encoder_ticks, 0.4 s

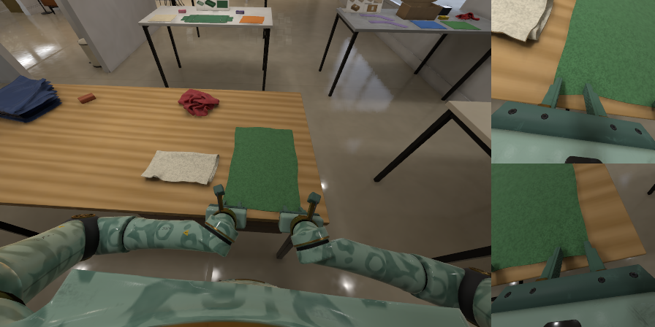R joints 27 38 -77 124 19 -101 -67, 365 -130 860, 68 0 -73, -1 -100 0, 41. L joints 35 28 -86 119 24 -108 -60, 368 74 859, 68 -1 -73, -2 -100 0, 41. Torso joints 393. Base. Camera 122 6 1422, 60 5 -80, 8 -100 0
2355,2477,1169,3460,2261,898,1285,41,2443,2371,1074,3401,2322,818,1367,41,393,0,0,2048

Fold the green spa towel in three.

2355,2475,1167,3454,2258,904,1284,41,2442,2370,1070,3392,2314,828,1368,41,393,0,0,2048
